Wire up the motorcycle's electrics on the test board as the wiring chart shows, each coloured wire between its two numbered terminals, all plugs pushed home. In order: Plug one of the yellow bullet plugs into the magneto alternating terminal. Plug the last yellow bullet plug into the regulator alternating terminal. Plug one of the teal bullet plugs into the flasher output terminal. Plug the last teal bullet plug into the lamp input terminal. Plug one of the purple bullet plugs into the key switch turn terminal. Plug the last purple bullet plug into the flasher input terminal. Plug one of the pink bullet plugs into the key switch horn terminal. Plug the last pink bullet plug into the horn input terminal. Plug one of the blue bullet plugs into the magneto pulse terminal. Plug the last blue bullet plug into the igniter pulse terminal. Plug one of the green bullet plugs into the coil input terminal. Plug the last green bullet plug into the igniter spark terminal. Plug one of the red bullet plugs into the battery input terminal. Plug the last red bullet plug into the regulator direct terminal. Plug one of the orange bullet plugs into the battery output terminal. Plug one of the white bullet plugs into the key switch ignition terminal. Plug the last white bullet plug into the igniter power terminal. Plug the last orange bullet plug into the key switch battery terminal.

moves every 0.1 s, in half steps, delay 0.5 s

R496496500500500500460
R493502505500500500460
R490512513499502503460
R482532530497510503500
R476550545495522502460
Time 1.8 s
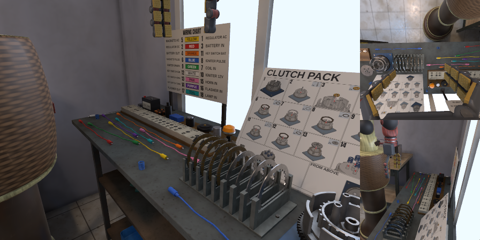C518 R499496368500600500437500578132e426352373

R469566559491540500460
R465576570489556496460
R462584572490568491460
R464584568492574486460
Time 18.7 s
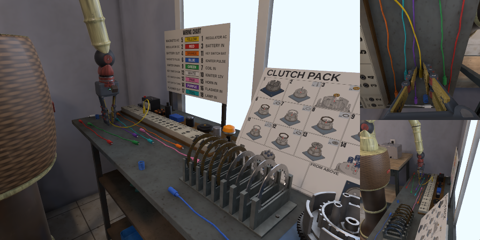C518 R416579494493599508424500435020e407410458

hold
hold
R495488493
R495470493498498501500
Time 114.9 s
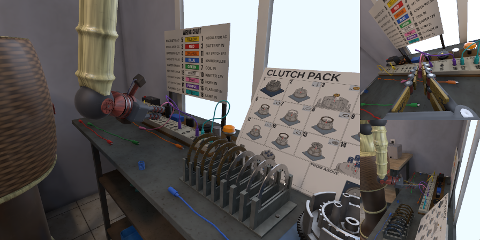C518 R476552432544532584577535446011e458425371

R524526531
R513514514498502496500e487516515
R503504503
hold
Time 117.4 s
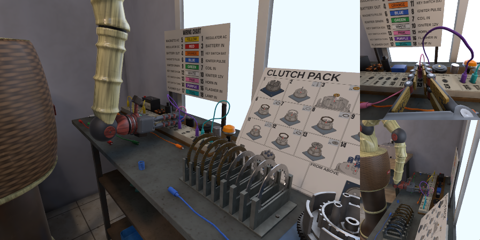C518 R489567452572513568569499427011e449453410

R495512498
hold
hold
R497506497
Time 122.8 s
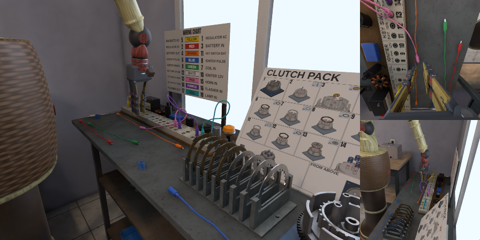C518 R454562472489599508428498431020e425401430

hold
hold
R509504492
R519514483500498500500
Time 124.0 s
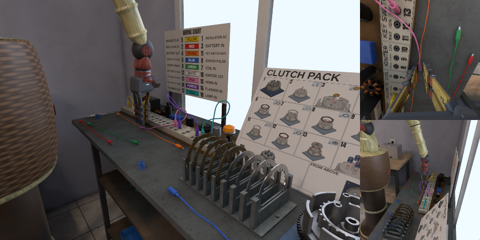C518 R458573470491599507435499424020e429411432

hold
R499498498500500500480
hold
hold
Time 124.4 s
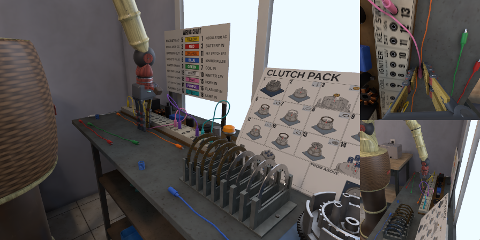C518 R459579469492599507435500424020e431415433

hold
hold
hold
hold
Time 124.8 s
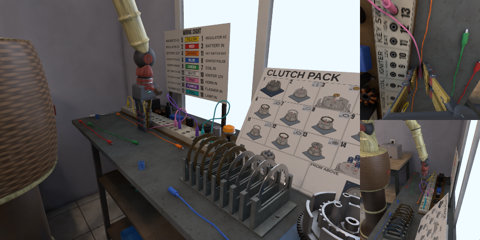C518 R459579469492599507435500424020e431415433

hold
hold
hold
hold
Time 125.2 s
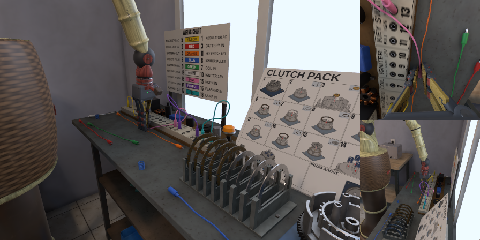C518 R459579469492599507435500424012e431415433

hold
R500496496
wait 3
R495494493
R490492487
R484492479
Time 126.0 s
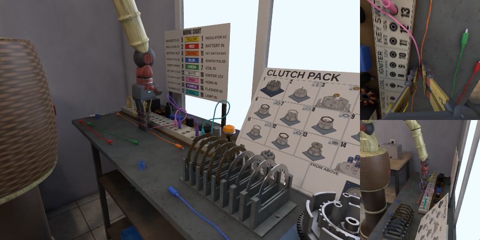C518 R459579469492599507435500424011e431415433

R480496474
R481500478
R488500483500500500510
R493500490500500500509
hold
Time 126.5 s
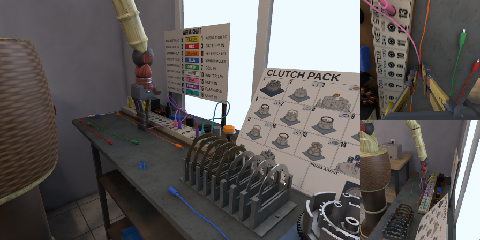C518 R458578468492599507435500424011e431414432

hold
hold
hold
hold
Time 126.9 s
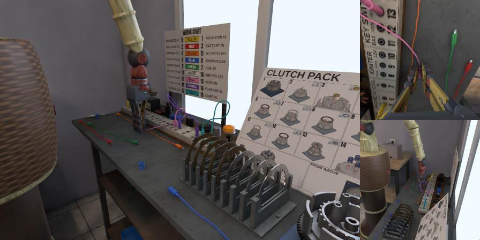C518 R455579464492599507435500424011e429413431

hold
hold
hold
R499498498500494500500
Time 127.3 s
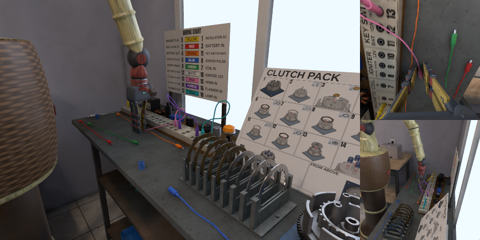C518 R455579464492599507435500424020e429413430

R499498498500486500500
R497500499500480500500
R498500501500478500500
R498500501500484500500
R500502500500490500500
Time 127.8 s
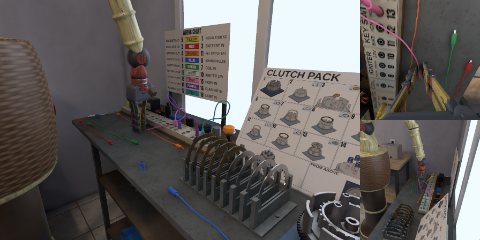C518 R455579464492599507435500424020e429413430

hold
R499502498500498500480
hold
hold
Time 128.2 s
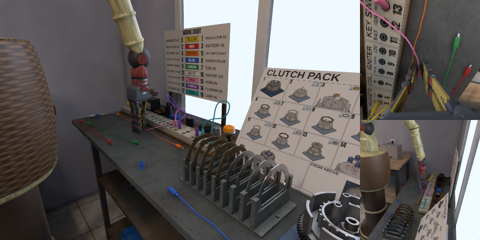C518 R455579464491599506444500417020e429414431

hold
hold
R500500500
hold
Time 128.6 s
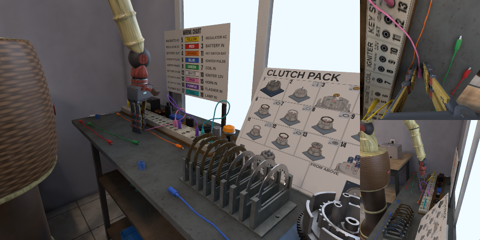C518 R455579464491600505448499414020e429414432

hold
R499484498503500501500
R501466497503504501500
R504440494504520505500
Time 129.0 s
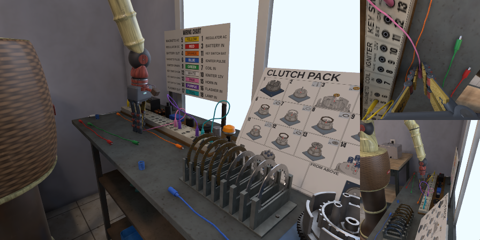C518 R455579464491600504448499414012e429415432

R504424489504538509500
R505418487505560517500
R507424486505580526500
R511438486505594535500
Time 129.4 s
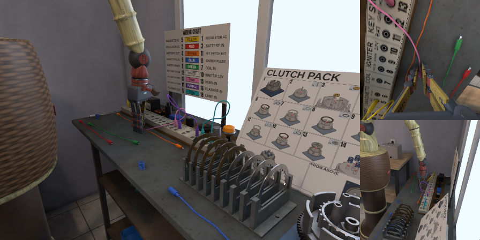C518 R455579464491599505448499414011e429414432

R513450485504602540500
R514460483506604543500
R515462480507604545500
R514466476508602549500
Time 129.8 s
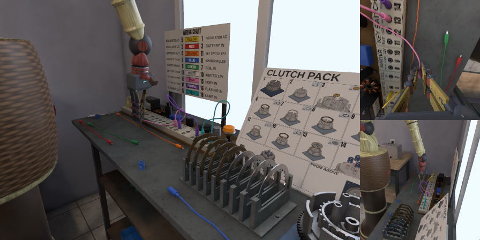C518 R455565463488599511429499430011e428403425

R518470477509600551500
R521476473512598552500
R523480472513596553500
R524484470514594557500
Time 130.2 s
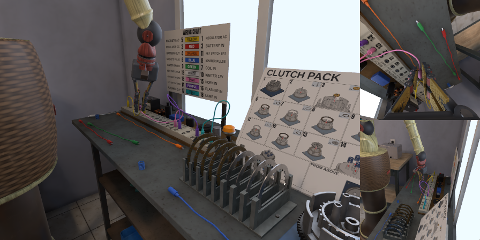C518 R458555461476593527403478490011e432398415

R525486472517592558500
R527488471519590557500
R526492469519588559500
R525496467524588559500
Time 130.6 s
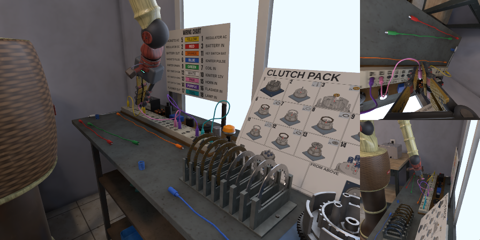C518 R462549456474582551432446550011e438398404

R527496466526586559500
R529498466528584560500
R531500467532584558500
R530504465536584556500
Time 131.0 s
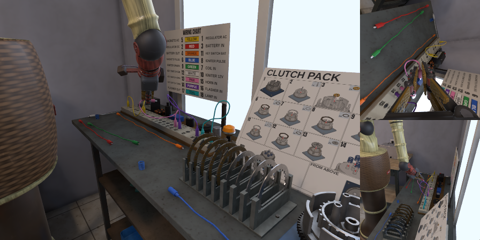C518 R467546451485566574500425567011e444402393

R535506465539582553500
R537510466541580549500
R544516470544578546500
R556524482545572537500
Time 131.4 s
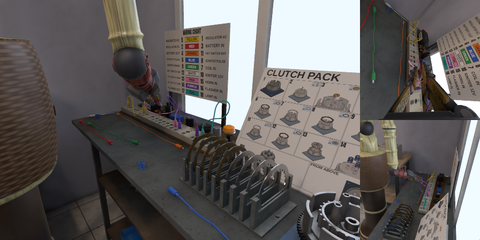C518 R474546444510551586565431533011e447408383

R566534495542564530500
R566544510534546518500
R560548522524530509500
R543540523512516503500
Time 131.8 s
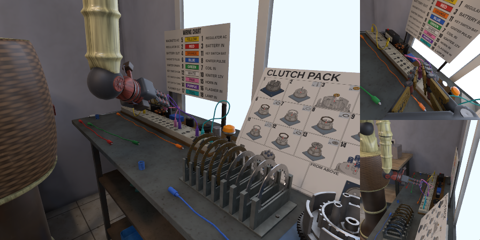C518 R481547437543538582588462472011e450417380

R526526519
R510512513
hold
hold
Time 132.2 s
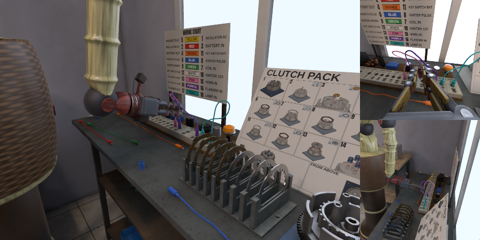C518 R494555435569529567571495430011e452430389

hold
hold
hold
R496498502
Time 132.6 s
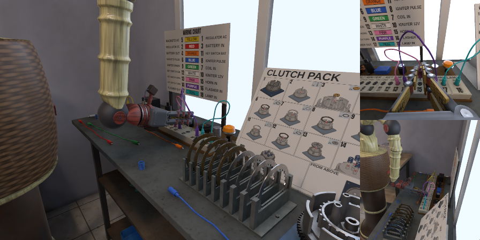C518 R502561438573526563565501424011e454439395

R495498502
hold
hold
R498496501
hold
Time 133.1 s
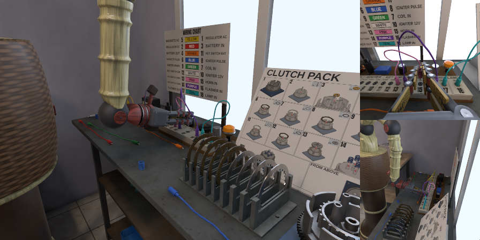C518 R502562438573526563566500425011e454439395

R497498499
R497504497
R498510496
R498512496
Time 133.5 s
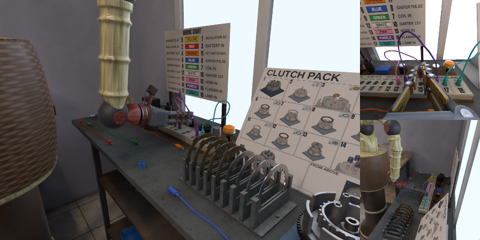C518 R501562439573526563566500425011e453439396

R497512499
R497510499
R497508499
R497508499
R496510500
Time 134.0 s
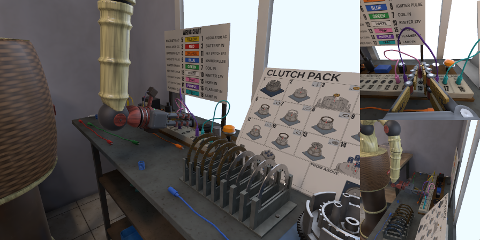C518 R501563438573526563566500425011e454440395

R493512499
R492514497
R492516497
R492518497
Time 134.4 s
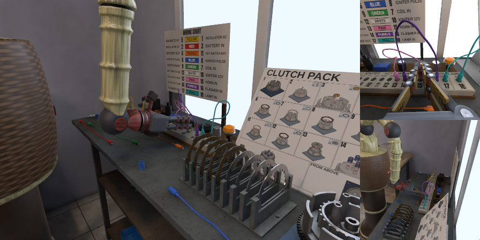C518 R501566438573526563566500425011e454443395

hold
R491512500
R493510499
R493508499
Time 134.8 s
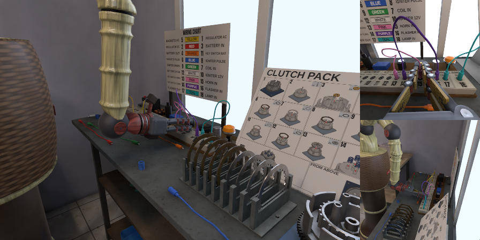C518 R501568438573525564566500425011e454446395

R496502500
R497500499
hold
hold
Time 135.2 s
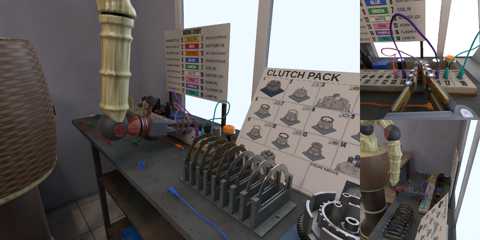C518 R501569438573524564566500425011e454448395

R497496499500500500500
hold
hold
hold
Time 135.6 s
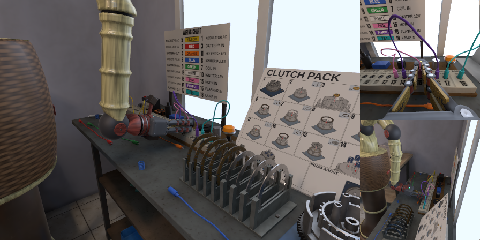C518 R501569438573526564566500425011e454447395

R497496499500500500510
R497496499500500500505
hold
hold
hold
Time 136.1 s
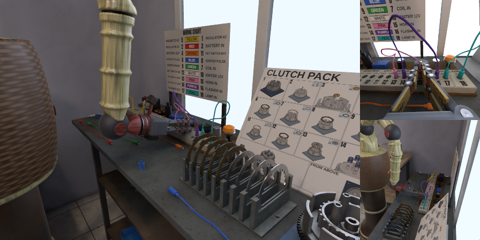C518 R501569438573526564566500425011e454447395

hold
R494494496
R487488490
R474476476500502500500
R462456453499504503500
R456438430500506504504
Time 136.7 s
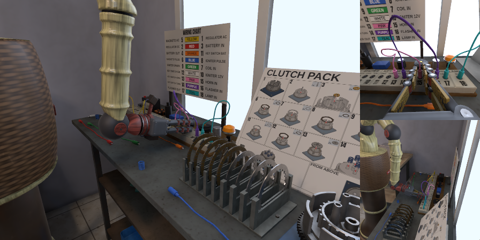C518 R501569438573526564566500425016e454447395

R465426406504506505500
R482428390505506507500
R506438379508500508500
R524450376505492507500
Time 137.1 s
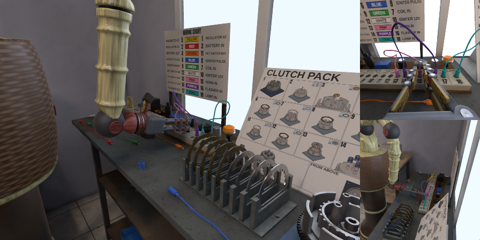C518 R498566435573526563565500424016e454444393

R539464371500480504500
R546470371492470501500
R550478371482462499500
R548484376472456497500
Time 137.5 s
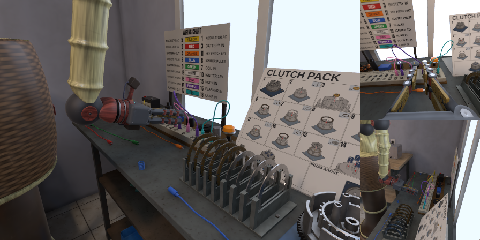C518 R492552415575529560562505421018e452430377

R548486381461452495500
R548490385452448495500
R547492388445448494500
R546494390443448495500
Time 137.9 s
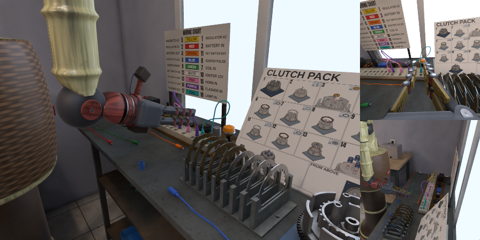C518 R500545390564531570573505431020e449420348

R545494393439450496500
R545496393435452496500
R545498393435454496500
R545500393435454496500
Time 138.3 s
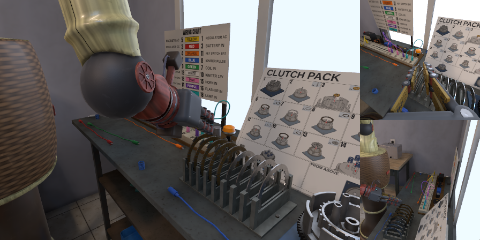C518 R510544366540550577591488461020e448413334

R546504392433456497500
R550508391433456497500
R549518389437458495500
R549528389441462495500
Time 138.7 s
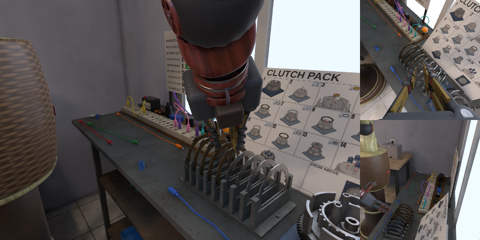C518 R519544344518578560597477501020e451406333

R545548395450470496500
R544564406459478496500
R533578426472486497500
R525576447483492496500
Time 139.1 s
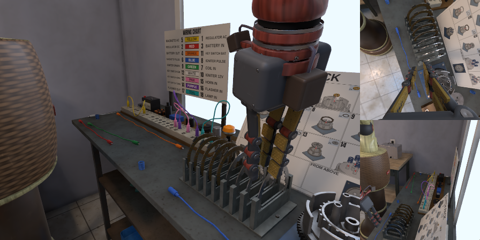C518 R528546322506596526590484540020e456404337

R513560470
R505538487
R500514496497500497500
hold
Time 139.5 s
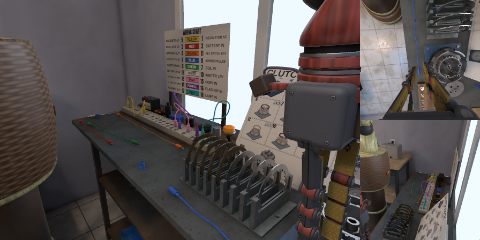C518 R537557302506600497580497560020e462414337

R498496501
hold
R500500500
R499510498500502500500
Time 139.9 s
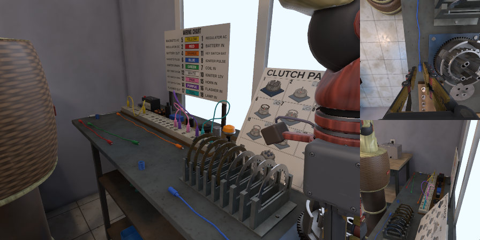C518 R540568296506600493579500562020e466426334

R499520498
R499532498500502500500
R499538498500502500500
R497536499
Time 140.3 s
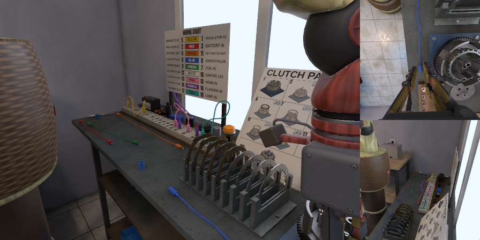C518 R540569296507599492579500562020e466427334

R497524499499502498500
R497512499
R498504501499500498480
hold
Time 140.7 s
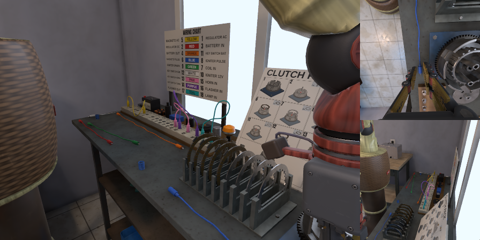C518 R541574296506599492580500561020e467431334

R501500502
hold
hold
hold
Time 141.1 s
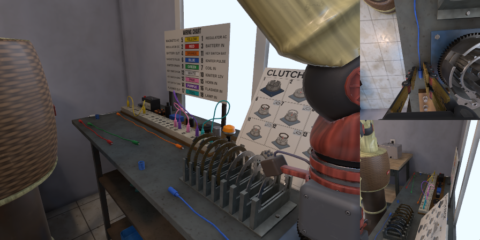C518 R541579296506599492580500560020e468436334

hold
hold
hold
hold
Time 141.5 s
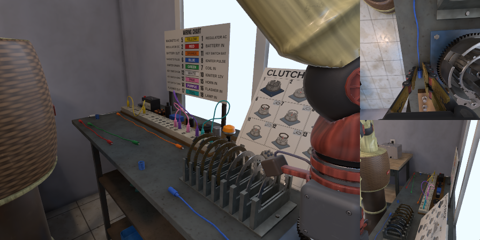C518 R541579296506599492580500560015e468437334

R494482501
R494464501
R490428502
R481402506498496501500
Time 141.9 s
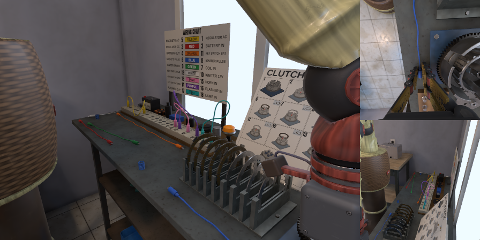C518 R541579296507599492580500560011e468437334

R470376511495492504500
R458366519493486510500
R444368527489476516500
R435380537486466522500
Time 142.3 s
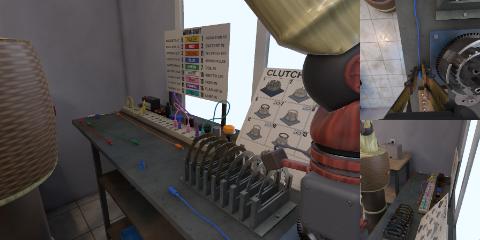C518 R541575296507599491580500560011e467434334

R427400552482456530500
R426416565480448535500
R425438579478442538500
R430454590474438540500
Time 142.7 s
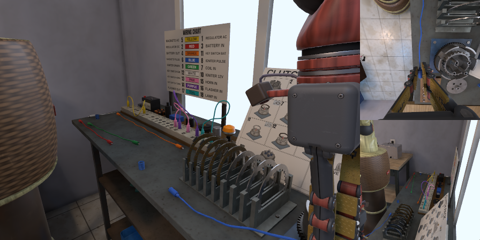C518 R535551298506599488575504566011e462413337

R437472600472434541500
R446484605472432541500
R453496606472430541500
R459504605471428539500
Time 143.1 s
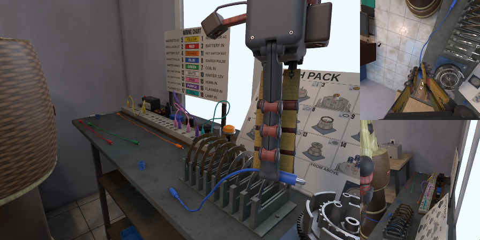C518 R521532309493597475548525584011e455393349

R463510606470428537500
R467512604470428535500
R469514603468428532500
R471516602467426530500
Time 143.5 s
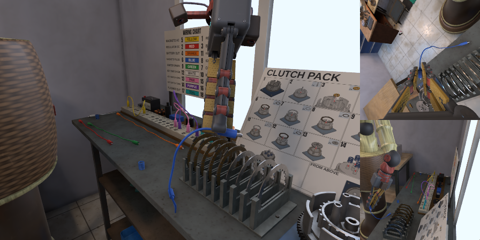C518 R509528330485586452496548588011e453386367

R470518601465426529500
R472518600465428524500
R473520602464428522500
R473520602465428520500
